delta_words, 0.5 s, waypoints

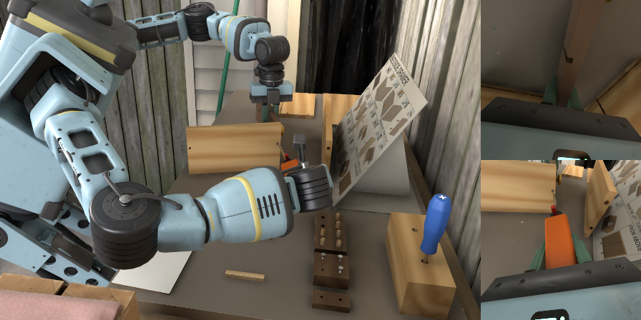R 123 462 785, 3 45 89, 95 -30 12, 42. L 82 444 1068, 0 100 -1, 99 0 12, 15. Base. Camera 551, 0 46 89, 100 0 0

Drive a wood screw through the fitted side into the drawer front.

R up 1 tipaway 1 close 10 L right 1 up 1 away 11 tipaway 1 ccw 1 close 15 B500500500
